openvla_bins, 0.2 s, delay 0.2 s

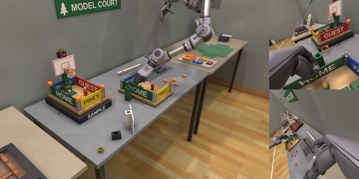R 315 -705 1966, 33 82 -47, -90 42 11, 96, tips 15 -12 123, 26 105 124, 5 106 125, -16 106 122, -40 102 103. L 24 -50 1379, -28 75 60, 65 -31 70, 10, tips 15 -35 124, 22 -60 125, 5 -60 125, -12 -41 59, -27 -38 54. Base. Camera 753, 1 -87 -49

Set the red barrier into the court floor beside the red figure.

128 128 128 128 128 128 255 128 128 128 128 128 128 128 128 128 128 128 128 128 128 128 138 109 159 128 154 141 51 128 128 128 128 128 128 128 128 128 128 128 129 128 128 129 128 128 128
